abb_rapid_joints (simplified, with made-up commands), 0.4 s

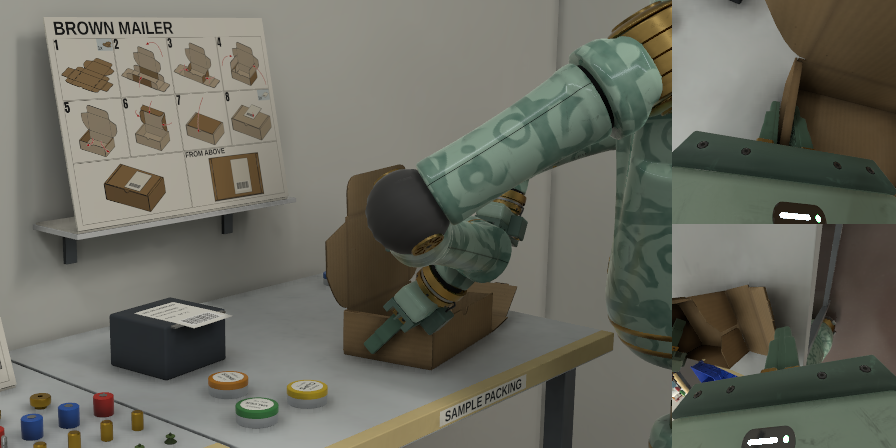R joints 52 63 -72 105 100 -64 55, 420 -252 850, 9 42 -90, -2 -91 -42, 0. L joints 62 29 -104 110 33 -93 128, 453 91 828, 69 -2 -72, -3 -100 1, 14. Torso joints 358. Base. Camera -176 1432 1280, 45 -87 -19, -89 -46 1
T_ROB_R: MoveAbsJ [52.1,62.6,-72.3,105.2,100.2,-64.0,54.6], v10, fine, tool0;
T_ROB_R: g_MoveTo 0.0;
T_ROB_L: MoveAbsJ [61.9,29.2,-103.9,110.3,32.8,-93.1,128.1], v10, fine, tool0;
T_ROB_L: g_MoveTo 13.9;
Set_torso [358.0];
Set_base [0.0,0.0,0.0];

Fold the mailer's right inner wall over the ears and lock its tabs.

T_ROB_R: MoveAbsJ [49.9,63.4,-68.5,105.6,110.7,-57.8,44.7], v150, fine, tool0;
T_ROB_R: g_MoveTo 15.0;
T_ROB_L: MoveAbsJ [60.6,28.3,-104.9,108.1,29.2,-93.0,129.7], v30, fine, tool0;
Set_torso [357.2];
